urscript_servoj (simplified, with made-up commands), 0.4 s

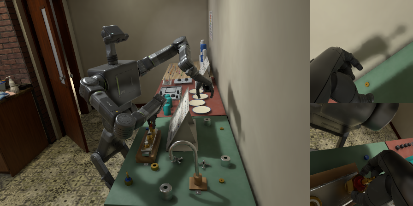R joints 64 15 -88 110 97 -77 -64, 196 45 109, 0 -1 -100, -91 41 -1, 19, tips 15 23 124, 16 67 125, 6 47 67, -10 42 56, -22 42 51. L joints 121 41 -119 111 -109 75 -85, 498 204 292, 0 0 -100, -92 -40 0, 35, tips 15 -13 125, 15 -81 126, 6 -43 74, -10 -40 66, -21 -39 59. Torso joints 375. Base. Camera 978 -912 747, -57 74 -36, 81 57 -11
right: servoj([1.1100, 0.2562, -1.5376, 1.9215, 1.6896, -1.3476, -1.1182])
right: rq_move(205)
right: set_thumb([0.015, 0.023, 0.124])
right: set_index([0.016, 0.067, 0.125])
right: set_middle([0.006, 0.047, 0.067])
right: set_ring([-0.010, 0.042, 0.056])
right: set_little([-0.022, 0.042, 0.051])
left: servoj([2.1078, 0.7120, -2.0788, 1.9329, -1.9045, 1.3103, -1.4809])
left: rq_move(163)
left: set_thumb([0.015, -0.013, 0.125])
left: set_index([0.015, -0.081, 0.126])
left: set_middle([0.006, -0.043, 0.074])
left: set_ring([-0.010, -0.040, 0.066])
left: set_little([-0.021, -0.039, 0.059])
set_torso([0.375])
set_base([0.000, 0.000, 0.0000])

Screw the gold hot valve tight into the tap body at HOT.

right: servoj([0.9898, 0.4691, -1.5060, 2.2236, 1.1446, -1.0802, -0.1838])
right: rq_move(247)
right: set_thumb([0.018, 0.044, 0.119])
right: set_index([0.018, 0.047, 0.119])
right: set_middle([0.006, 0.046, 0.063])
right: set_ring([-0.010, 0.043, 0.056])
left: set_thumb([0.015, -0.012, 0.125])
left: set_little([-0.021, -0.039, 0.060])
set_base([0.000, 0.000, -0.0003])
